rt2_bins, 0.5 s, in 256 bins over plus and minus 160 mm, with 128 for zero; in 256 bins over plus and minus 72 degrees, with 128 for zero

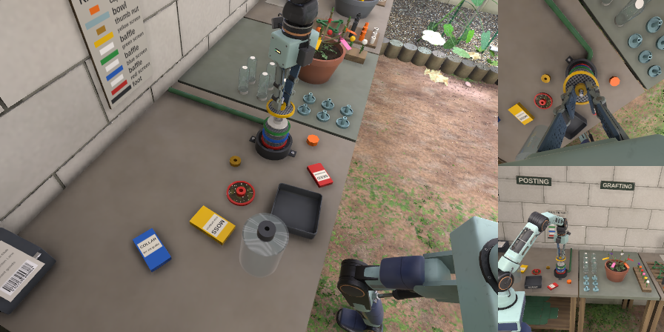R 531 -326 184, 0 0 -100, -54 -84 0, 23. Base. Camera 468 301 666, 13 -62 -78, -95 -30 8

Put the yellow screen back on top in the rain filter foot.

0 127 128 118 128 128 128 230 128 128 128
